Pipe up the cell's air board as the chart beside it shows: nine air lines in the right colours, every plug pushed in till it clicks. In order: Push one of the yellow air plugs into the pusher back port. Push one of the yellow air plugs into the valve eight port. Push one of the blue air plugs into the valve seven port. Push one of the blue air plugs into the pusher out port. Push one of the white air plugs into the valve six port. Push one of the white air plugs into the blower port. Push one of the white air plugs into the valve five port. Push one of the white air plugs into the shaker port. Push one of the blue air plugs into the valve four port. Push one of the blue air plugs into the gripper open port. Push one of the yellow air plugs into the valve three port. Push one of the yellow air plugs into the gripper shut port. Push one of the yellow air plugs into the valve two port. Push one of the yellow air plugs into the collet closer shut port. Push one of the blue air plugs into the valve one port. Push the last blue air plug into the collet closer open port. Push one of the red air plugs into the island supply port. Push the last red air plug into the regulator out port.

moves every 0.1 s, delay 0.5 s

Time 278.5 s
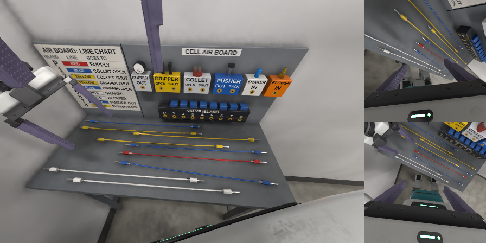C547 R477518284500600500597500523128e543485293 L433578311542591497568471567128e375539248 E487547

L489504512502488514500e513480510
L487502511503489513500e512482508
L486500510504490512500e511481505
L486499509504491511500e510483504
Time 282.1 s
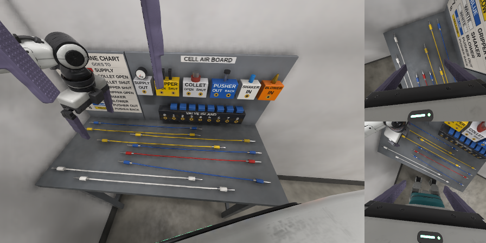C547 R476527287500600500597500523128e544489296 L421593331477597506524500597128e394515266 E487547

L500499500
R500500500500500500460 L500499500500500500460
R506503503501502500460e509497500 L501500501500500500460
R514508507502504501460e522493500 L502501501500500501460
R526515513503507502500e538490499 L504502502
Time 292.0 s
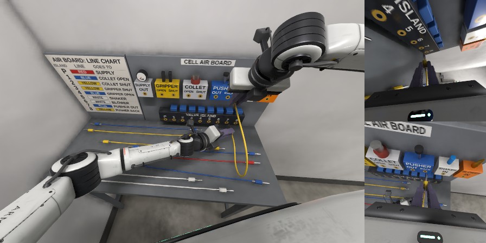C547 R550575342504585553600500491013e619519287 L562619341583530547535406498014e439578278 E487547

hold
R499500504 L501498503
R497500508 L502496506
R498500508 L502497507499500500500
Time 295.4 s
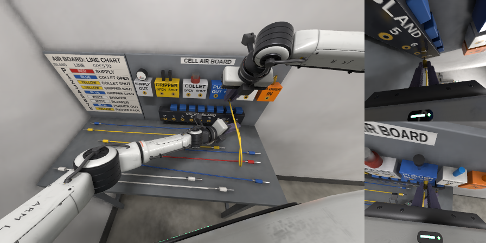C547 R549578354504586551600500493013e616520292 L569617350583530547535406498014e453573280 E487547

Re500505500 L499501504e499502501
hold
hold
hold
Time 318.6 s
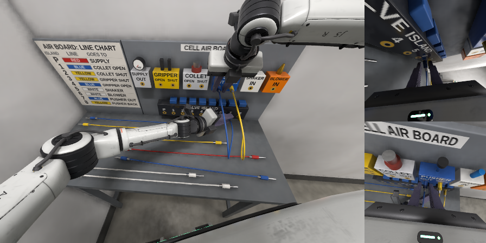C547 R537568354504585553600500493025e606511296 L558607353583529547534406498025e440565284 E487547

R501487491500502500500 L478497497497508500500
R503482487500504500500 L469498497496511500500
R504482482500508500500 L463497498496508502500
R506484479499511501500 L461498498497503505500
R505488477499513501500 L460498495498496507500
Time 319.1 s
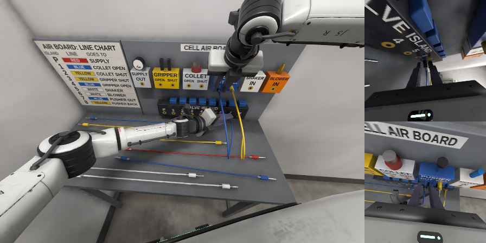C547 R536568353504585553600500493025e606511296 L556606352584529545534406498025e439564284 E487547

R504493477499514501500e493487498 L458497493500489510500
R502497477498514502500 L456497489500486511500
R501499477498514503500 L454497486500485510500
R500501477499514503500 L453499484500485510500
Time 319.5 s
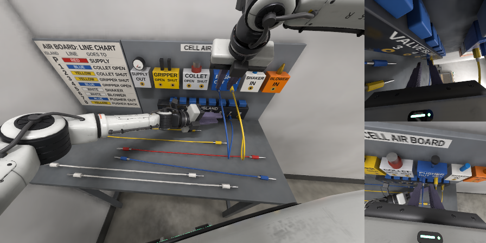C547 R538560347508585552599500484025e606508295 L542605351588533534536407499025e431553286 E487547

R498502477499514503500 L452499484499485511500
R499503477498514503500 L452498484498485511500e476482486
R499505477498514502500 L452499483498484510500e479482486
R499506477499514502500 L451500483498484510500e478492484
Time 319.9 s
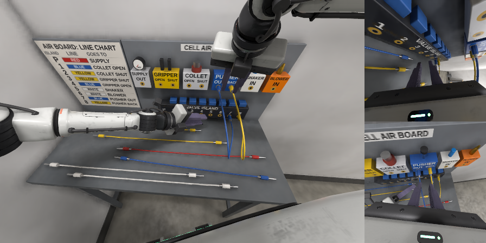C547 R539557336516586548593503463025e603503294 L523604347576545547548413507025e414543283 E487547

R498508477499514501500 L450500483497484510500e480496484
R498510477499514501500e485491501 L451500482496485510500e485490487
R499512477499514500500e484486499 L451499483496485510500e488486489
R499513477499514500500e483485498 L451499483496484510500e490486489
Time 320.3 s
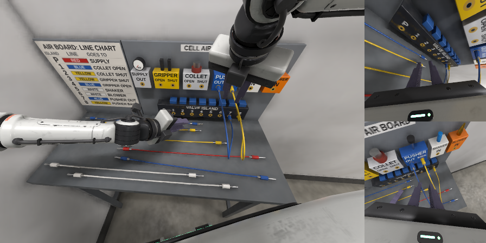C547 R539559326522588543583506444025e600500294 L502604340555556562558421520025e400539276 E487547

R498515477498514500500e482489500 L450499482495484510500e492486490
R498516477498515499500 L450499482494484510500e491487489
R498518477498514499500 L450499483494484510500e491488489
R498519478497514499500 L449499483494484510500e492489489
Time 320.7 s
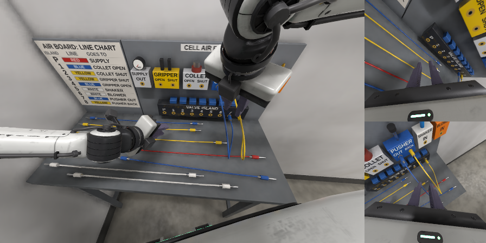C547 R538562316529588537569507428025e594496295 L480603332531566569562431538025e391534268 E487547

R498520478497514499500 L450499482493484509500e492489488
R498521478497514499500 L451500482492484509500e493490489
R498521478497514499500 L451501481492485509500e494492489
R498523478497514499500 L454502481492485508500e493493489
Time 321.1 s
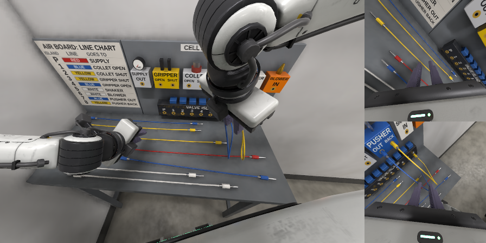C547 R537569306538589527551505414025e586491296 L458602324505573568560443557025e386528263 E487547

R498525479498514499500 L457503480491484507500
R499529480498513498500e482518514 L461505480490484507500
R499533483498512498500 L466507479489485506500
R499536487499511498500 L472511478489486505500
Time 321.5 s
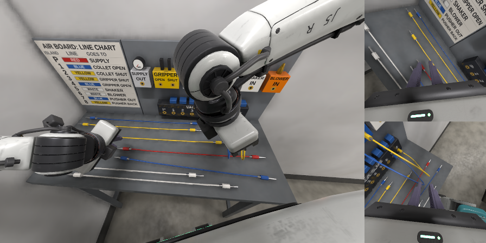C547 R537578296544589515531501405025e577491299 L436602316480579558551458575025e382524257 E487547

R500538491500510498500 L478514476488486505500
R501537495501507498500 L483516476488487504500
R502534498501505498500 L488516478489488503500e505504509
R501525499501503498500 L492513482491490502500
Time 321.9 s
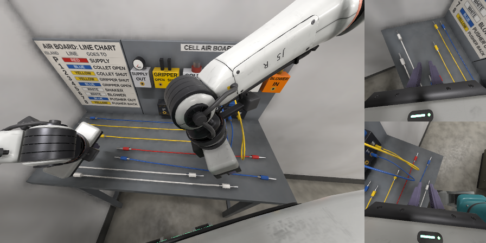C547 R536590287549587503511497401025e568496304 L418603307460583540536474590025e380522253 E487547

R500516500501502499500 L495509488494493501500
R500508500 L497505494497497500500
R500502500
hold
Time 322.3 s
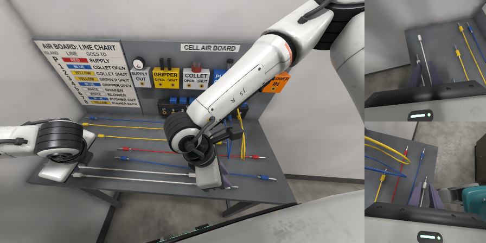C547 R536607283552585496497497400025e560506310 L409610296449585516517492598025e380524254 E487547

L500500500500500500500
R500501500 L500501501
R503508500500501500500 L497508502500499500500
R506515500 L494515502
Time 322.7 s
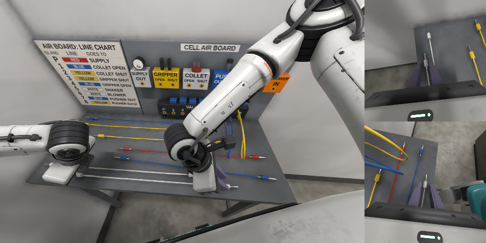C547 R537613283554584496494498400025e556512312 L407613292447585505509500600025e381526256 E487547

R505518500501501500500 L494519501
R504517499 L495518501
R502511499 L498511500
hold
hold
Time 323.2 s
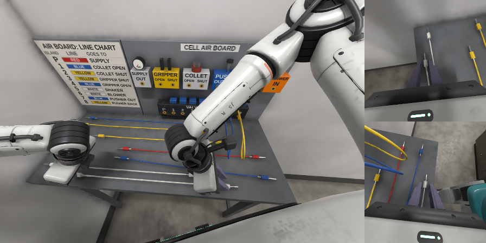C547 R537614283553584495494498400025e556513312 L406614292447585505508500600025e381527256 E487547

R500501500499500500476 L500502500500500500476
hold
hold
hold
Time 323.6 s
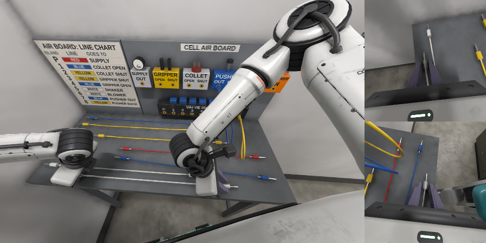C547 R539621283554584495493499400025e555517313 L404621292447585504508500600025e381530257 E487547

hold
R501501499
hold
hold
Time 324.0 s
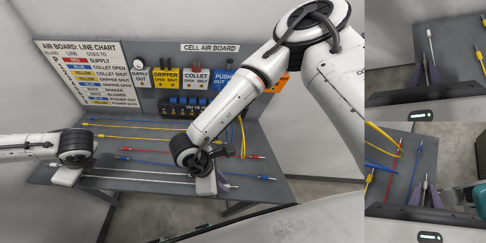C547 R539621283554584495493499400025e554517313 L404621292447585504508500600025e381530257 E487547

R499495499e501493499 L499495501
R497487500 L498488502
R496473500500498501500 L500477504502503500500e497486493
R495462501499497502500 L504470507504506500500e498482492
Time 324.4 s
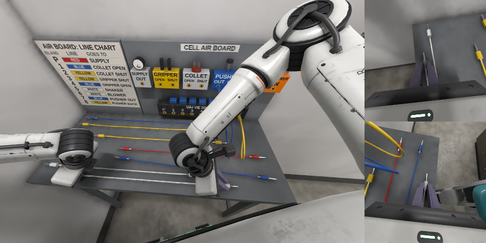C547 R539621283554584496493499400013e555517313 L404621292447585504508500600014e381530257 E487547

R496455502499495503500 L510467512505509499500
R497452505498493503500 L515468517507512499500
R499453510499489503500 L519472520508514498500
R501456515500486502500 L522477520508515498500
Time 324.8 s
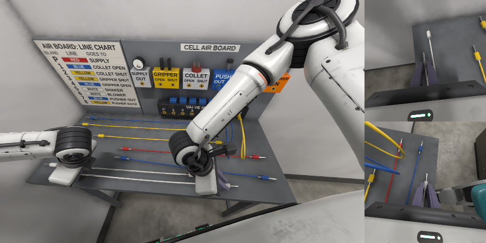C547 R538618283553584495493499400013e555514312 L404618293447585504508500600014e381529256 E487547

R501461520501484501500e520480486 L524482520508514498500
R502466524502482501500e520484487 L524487519507513497500
R502470525503482501500e521489489 L523490518507512496500
R503473526503482502500e522494489 L523492517506511496500
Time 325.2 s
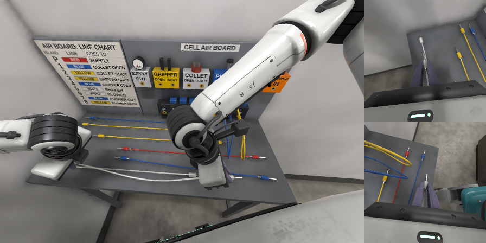C547 R536599284549587498501497400013e564502308 L408604298450584519522491597014e380522252 E487547

R504475526503482502500 L525493517506511496500
R505477526503482501500 L527494517506512496500e504498504
R507479526503482501500 L530496516507512495500e503499504
R510480526503482501500 L534497517508513494500
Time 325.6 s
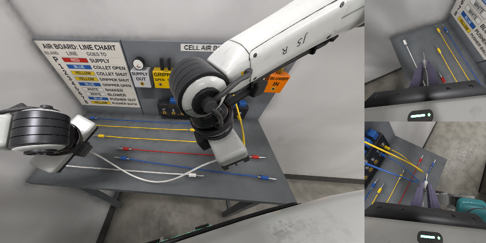C547 R537582292545589511525499403013e574494302 L418596307459583538541480589014e380519252 E487547

R514482524502483501500 L539499517508514493500
R517485523501484500500 L543500517508514492500
R519488521501484499500 L545502517508515492500e504509510
R520489519502485499500 L545503516507515491500e506509510
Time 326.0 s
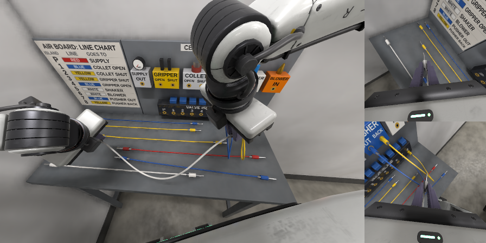C547 R538570304537589526551504414013e586493297 L429593314472581552554469578014e381518253 E487547

R521491517502487499500 L547504515507514490500e505515511
R523494516501488498500 L548505515507514489500e506519512
R524496515501489498500 L549506514506514489500e508521513
R525497514501490498500 L549507513506514489500e507522512
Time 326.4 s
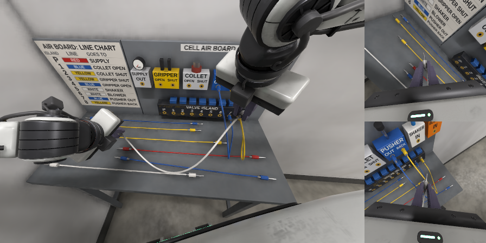C547 R544563315527589537571507430013e601498292 L446592322492575565565455561014e383521257 E487547

R525498513501490497500 L549508513505514488500e510526512
R525499512501490497500 L549507513505514488500e510527512
R526499512501490497500 L549507513504514488500e514528512
R527499512501491497500 L550508513503514488500e516530512
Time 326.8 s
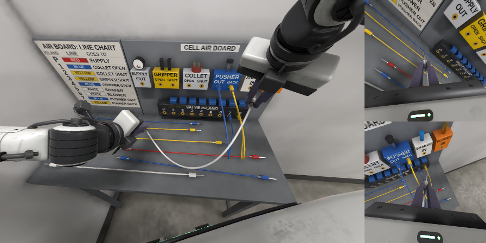C547 R554559322520588543585507447013e615506285 L467594328517568572568440541014e386527262 E487547

R526499512501491498500 L550508513503513487500e519531512
R526500512502491498500 L550509512503513487500e521532511
R526500511502491498500 L550509512502513487500
R526502511501490498500 L550510511501513488500
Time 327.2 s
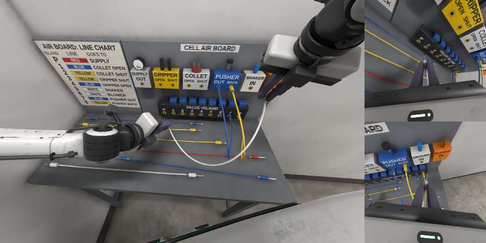C547 R565557328515587547592505461013e625516277 L489597334543557570563426522014e391537268 E487547

R523507510501491498500 L549512508500511489500
R519512509501492498500 L547512506500508491500
R513517507501494499500 L541510503500504494500
R508521504500496500500 L534508500500502497500
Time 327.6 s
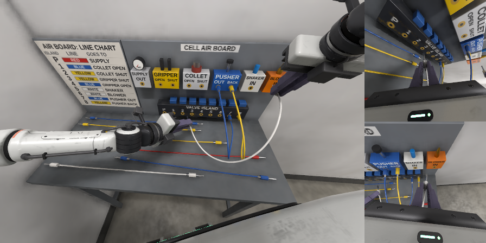C547 R577557334511586551597502475013e632526268 L512601340566544561551414506014e399550274 E487547

R503518502 L523506499
R500512501 L513503500
R499505500 L506501500
hold
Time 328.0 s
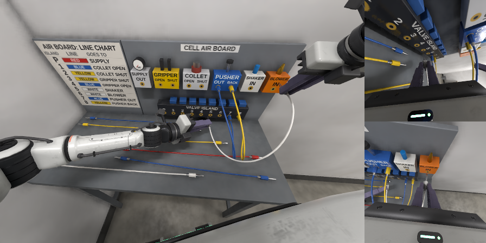C547 R587561338506585553599500489013e636536260 L534606343582531549537407498014e414564278 E487547

hold
R500500500
hold
hold
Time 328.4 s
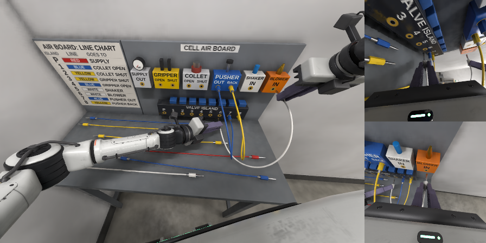C547 R589568339504585553600500493013e637540256 L545608343583529547535406497014e423570279 E487547

hold
R499500504 L501497504499500499500
R498500508501499500500 L502495507
R498501509 L502497507
R500500507 L502500507
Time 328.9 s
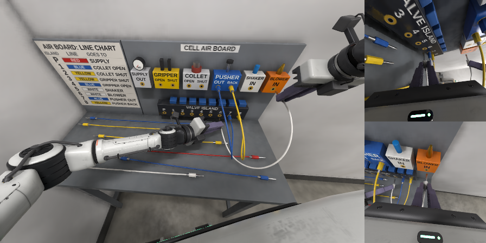C547 R589568339504585553600500492013e637540256 L545608343583529547535406497014e424570279 E487547

R500500508 L501500508
R500500509 L500500509
R500500506 L500500506
hold
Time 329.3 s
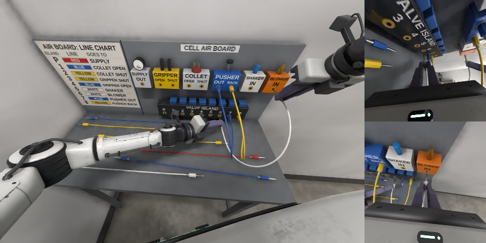C547 R589569342504584554600500493013e637539257 L546607345583529547534406498014e425568280 E487547

R500500500 L499500501
hold
R500500501 L499500502
R501500507 L500500508
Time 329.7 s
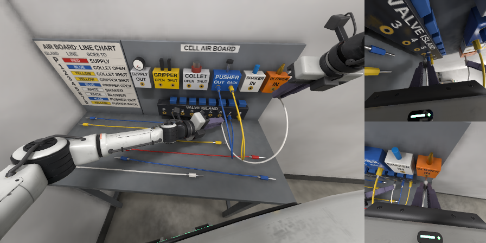C547 R589569345503584554600500493013e636538259 L546607348584529546533406498014e427567281 E487547

R501500514 L500500514
R501500519 L500500518
R501500520 L500500519
R502500521 L501500520
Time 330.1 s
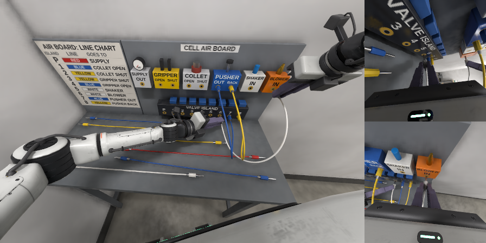C547 R589569345503584554600500493013e636537259 L547607348584529546534406498014e427567282 E487547

R501500516 L500500518
R501500515
R501501513
R501501507 L500500506
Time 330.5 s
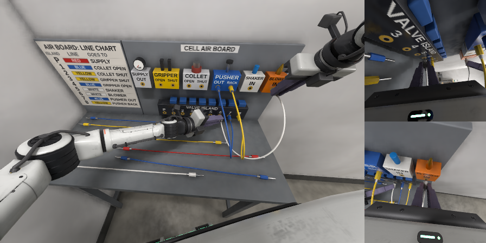C547 R589569350504585552600500493013e635535263 L547607353584529545534406498014e430565284 E487547

R500501500 L499500501
R500500499 L499500499
hold
hold
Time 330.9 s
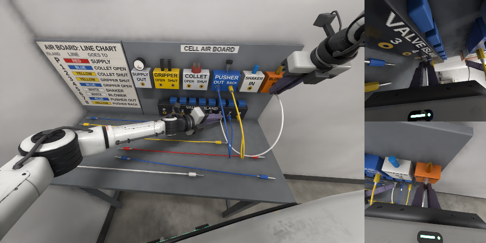C547 R589569352504586551600500493013e635534265 L547607355584529545534406498014e432563285 E487547

hold
hold
R500500499
hold
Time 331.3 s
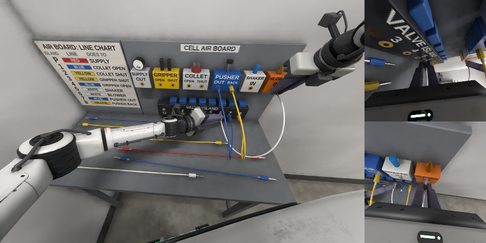C547 R589568350504584554600500493013e635535262 L547607354584529546534406498014e431564283 E487547

hold
R500500498500500500515 L498500500500499500514
R500500498500500500511 L498500500500499500511
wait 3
R500500500 L501500499
hold
hold
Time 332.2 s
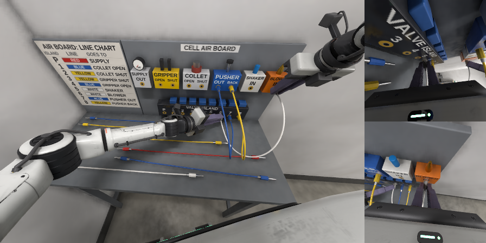C547 R589568350503584554600500493013e635535261 L547607354584529546534406498014e431564283 E487547

hold
hold
hold
R500500501
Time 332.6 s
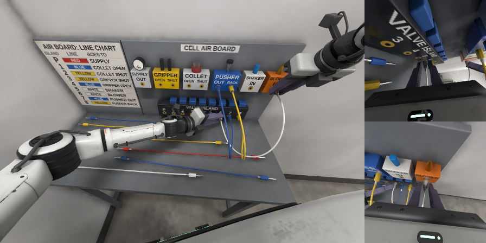C547 R589569350503584554600500493024e635536261 L547607354583529547534406498025e430565283 E487547

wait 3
R499495497 L494498498500501500500
R498490494500501500500 L486496496499502501500
R494484489500504500500 L473494493498500504500
R487480484499507500500 L461493491499497507500
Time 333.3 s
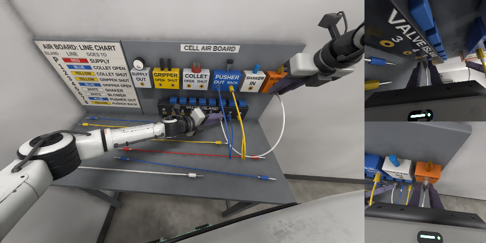C547 R589569350503584554600500493024e635535261 L547607354583529547534406498025e430565283 E487547

R477481480499510500500 L452494489499493509500e460470494
R468485480499512501500e488471522 L447496488499490510500e460472490
R461491482499512501500 L445497488499488510500e461478485
R457495483499512502500 L444499488498487510500
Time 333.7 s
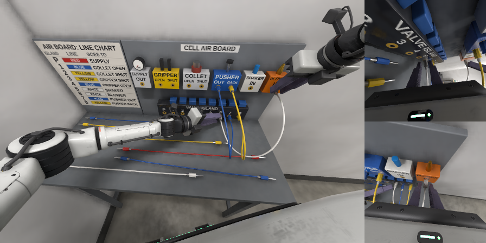C547 R588566348504584554600500492024e635535261 L542606352584531546535406499025e427563283 E487547

R454500485498511503500 L443500487498486510500
R454501486498510503500 L443500487498486510500e471483481
R454501486498510503500 L443499487497486510500e474480481
R454501486498510503500 L443499488497486509500e477479481
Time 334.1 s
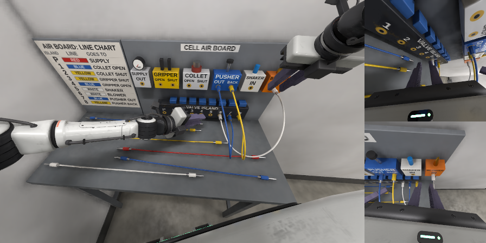C547 R577558340512585552597501476024e632527268 L521603348572542555547412505025e410551280 E487547

R453501486499510503500 L442500488497486509500
R454503485499510503500 L442500487496486510500e480482479
R455504484499511503500e451478517 L442499487495486510500e482481479
R456505483499513503500e449481514 L442499487495486509500e483483478
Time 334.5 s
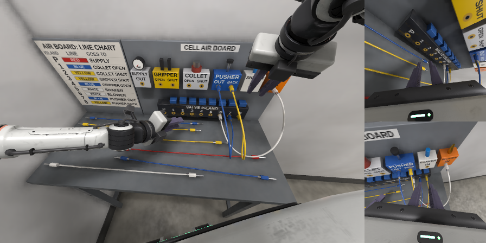C547 R557557333518586548592503460024e620511282 L496603342552553567557420518025e395543272 E487547

R457508481499514503500e448486512 L441500487495486509500e485485477
R460511480499515502500e448490509 L441500487495486509500e486487477
R466514479499516501500 L441499487494486509500e488488477
R471517479499516501500 L441499486493486508500e490490477
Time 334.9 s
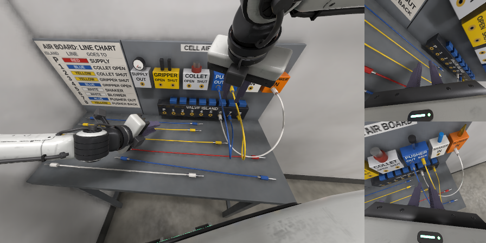C547 R536559327522587543584505446024e599498294 L470603336530562572562430535025e385536263 E487547

R477519479499516500500 L441499486493485508500e489492477
R483520479498516500500 L441499487493485508500e491494479
R489522479498516500500 L441500487492486507500e493495480
R494524480497516499500 L442500486492486507500e494496481
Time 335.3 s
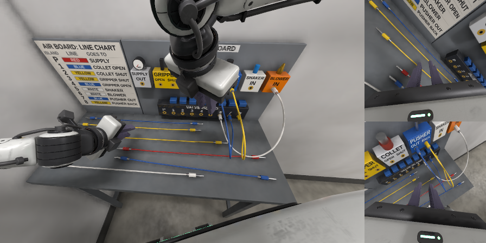C547 R518562318529589536569507428024e575491299 L445602330507570571561441552025e378529252 E487547

R496525480497516498500 L444501484491485507500e496497486
R497526480497516498500 L447503484491484507500e495503489
R498529480498516499500 L452505483490485506500e497506494
R499533481498516499500 L458508481489485506500
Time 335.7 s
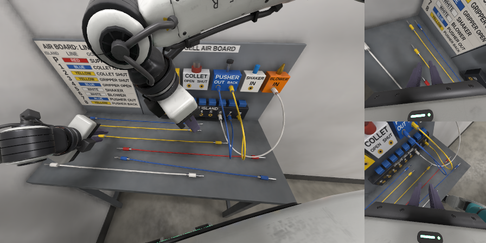C547 R509571309538589526549504413024e557492301 L419602324484576563554454570025e373526241 E487547

R499538484498515498500 L467511480489485505500
R500543488500513497500 L476514480488485504500
R501544493501511497500 L482516480488486504500
R502542497501508497500 L487516480488487503500
